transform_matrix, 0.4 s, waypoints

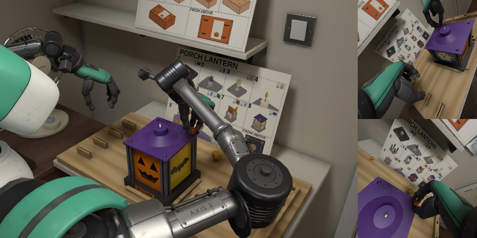R 563 -51 1032, 0 0 -100, 100 -1 0, 10, tips 15 33 124, 24 58 125, 6 59 125, -10 42 57, -22 41 52. L 495 228 1045, 0 1 -100, -84 55 0, 41, tips 15 -19 124, 21 -75 126, 4 -75 125, -13 -75 122, -27 -77 109. Base. Camera -119 -508 1556, 69 51 -52, 59 -81 0
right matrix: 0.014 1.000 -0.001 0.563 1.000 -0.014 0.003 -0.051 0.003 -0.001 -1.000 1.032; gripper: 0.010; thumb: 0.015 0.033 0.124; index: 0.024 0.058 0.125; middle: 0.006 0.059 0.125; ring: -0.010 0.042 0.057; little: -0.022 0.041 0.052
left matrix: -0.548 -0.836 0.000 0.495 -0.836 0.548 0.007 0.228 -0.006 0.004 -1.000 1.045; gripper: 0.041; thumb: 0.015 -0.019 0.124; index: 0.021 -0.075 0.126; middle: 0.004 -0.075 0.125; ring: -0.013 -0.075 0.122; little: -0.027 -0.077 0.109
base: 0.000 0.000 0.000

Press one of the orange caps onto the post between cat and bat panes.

right matrix: 0.014 1.000 -0.004 0.563 1.000 -0.014 0.003 -0.051 0.003 -0.004 -1.000 1.030; gripper: 0.000; thumb: 0.016 0.048 0.120; index: 0.022 0.051 0.123; middle: 0.006 0.053 0.123; ring: -0.010 0.043 0.056; little: -0.021 0.040 0.052
left matrix: -0.548 -0.836 0.000 0.495 -0.836 0.548 0.007 0.229 -0.006 0.004 -1.000 1.045; thumb: 0.015 -0.019 0.125; middle: 0.004 -0.074 0.126
